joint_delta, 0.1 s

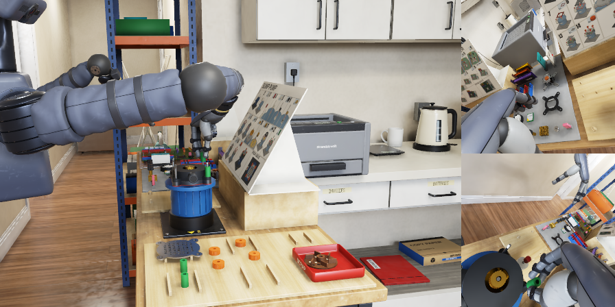R joints 103 35 -100 88 129 -62 -51, 527 -59 196, 0 1 -100, -10 100 1, 10, tips 15 34 125, 24 57 126, 6 59 125, -10 43 56, -22 41 51. L joints 66 71 -41 126 70 -91 47, 472 305 240, 0 0 -100, -100 0 0, 96, tips 15 12 123, 21 -106 124, 4 -106 125, -13 -107 122, -28 -104 102. Torso joints 635. Base. Camera -62 -1149 446, 52 83 -20, 85 -53 -1

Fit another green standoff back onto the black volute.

R515511503509507489508511t500493500i500508500m500507500r500500501l501500500 L498500499501498502501500 T502 B500500500
